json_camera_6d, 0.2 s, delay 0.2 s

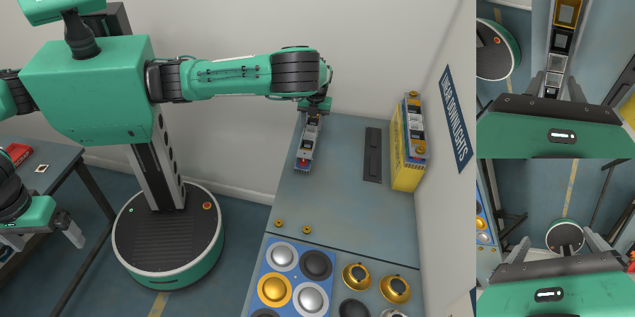R -369 164 592, 6 69 72, -100 6 2, 110. L 273 -124 1131, 7 69 72, 95 18 -27, 51. Base. Camera 1633, -6 -69 -72
{"right": {"position": [-0.369, 0.164, 0.592], "rotation": [0.030, 0.723, -0.691, -0.998, 0.061, 0.021], "gripper": 0.110}, "left": {"position": [0.273, -0.124, 1.131], "rotation": [0.316, -0.696, 0.645, 0.947, 0.184, -0.265], "gripper": 0.051}, "base": [0.000, 0.000, 0.000]}

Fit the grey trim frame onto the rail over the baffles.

{"right": {"position": [-0.369, 0.164, 0.592], "rotation": [0.030, 0.723, -0.691, -0.998, 0.061, 0.020], "gripper": 0.110}, "left": {"position": [0.273, -0.119, 1.135], "rotation": [0.316, -0.701, 0.639, 0.947, 0.189, -0.261], "gripper": 0.047}, "base": [0.000, 0.000, 0.000]}
